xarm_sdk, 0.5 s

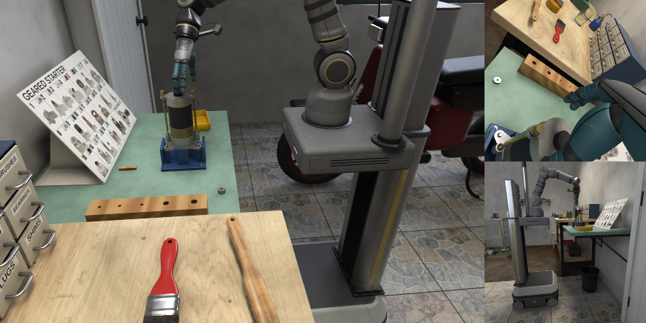R 467 2 1064, -1 0 -100, 34 94 0, 81, tips 13 -9 103, 20 88 105, 5 88 105. Base. Camera 406 919 1379, -8 -84 -53, -100 10 0
arm.set_servo_cartesian([466.7, 1.5, 1063.6, -179.8, -0.3, 159.9])
arm.set_gripper_position(850)
arm.move_thumb(12.5, -9.0, 103.4)
arm.move_index(20.1, 88.2, 104.6)
arm.move_middle(5.5, 87.6, 105.0)
base.move(0.0, 0.0, 0.0)

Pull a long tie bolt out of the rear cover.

arm.set_servo_cartesian([478.2, 1.6, 1063.6, -179.4, 0.0, 111.7])
arm.set_gripper_position(847)
arm.move_thumb(12.6, -9.8, 103.1)
arm.move_index(20.0, 88.2, 104.7)
arm.move_middle(5.4, 88.4, 104.9)
